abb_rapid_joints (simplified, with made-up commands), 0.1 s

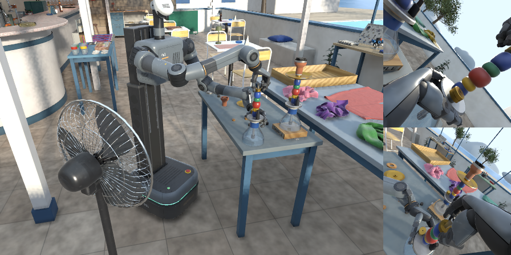R joints 75 26 -49 74 79 -71 -3, 656 72 1025, -7 2 -100, 49 87 -2, 36, tips 17 20 124, 26 73 125, 6 73 124, -13 40 67. L joints 16 19 -10 84 91 -40 21, 647 81 843, 7 -99 -9, -99 -8 11, 79, tips 19 -1 126, 29 -105 124, 6 -88 125, -17 -97 121. Torso joints 622. Base. Camera 1142 -1258 1492, -51 73 -45, 83 56 -1
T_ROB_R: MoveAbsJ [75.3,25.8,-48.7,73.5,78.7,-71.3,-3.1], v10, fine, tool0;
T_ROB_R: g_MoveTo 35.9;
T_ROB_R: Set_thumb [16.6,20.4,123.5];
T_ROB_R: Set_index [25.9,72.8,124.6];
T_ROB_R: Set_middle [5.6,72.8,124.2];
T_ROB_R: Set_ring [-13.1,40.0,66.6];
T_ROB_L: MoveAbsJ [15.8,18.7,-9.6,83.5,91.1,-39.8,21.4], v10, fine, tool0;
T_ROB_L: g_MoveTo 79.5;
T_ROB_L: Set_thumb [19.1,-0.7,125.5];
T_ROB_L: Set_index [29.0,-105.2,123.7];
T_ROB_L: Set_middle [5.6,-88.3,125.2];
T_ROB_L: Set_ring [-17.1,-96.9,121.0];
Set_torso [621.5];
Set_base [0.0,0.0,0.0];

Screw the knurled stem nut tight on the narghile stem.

T_ROB_R: MoveAbsJ [80.6,19.2,-44.9,55.9,91.3,-79.3,-33.9], v800, fine, tool0;
T_ROB_R: g_MoveTo 24.9;
T_ROB_R: Set_thumb [16.6,25.2,123.5];
T_ROB_R: Set_index [25.9,68.1,124.6];
T_ROB_R: Set_middle [5.6,63.8,124.2];
T_ROB_R: Set_ring [-13.2,40.0,66.7];
T_ROB_L: MoveAbsJ [15.9,18.6,-9.6,82.9,91.1,-39.9,21.1], v40, fine, tool0;
T_ROB_L: g_MoveTo 64.7;
T_ROB_L: Set_thumb [21.6,-41.6,123.5];
T_ROB_L: Set_index [26.9,-76.6,128.9];
T_ROB_L: Set_middle [5.6,-87.6,125.3];
T_ROB_L: Set_ring [-17.2,-96.6,121.0];
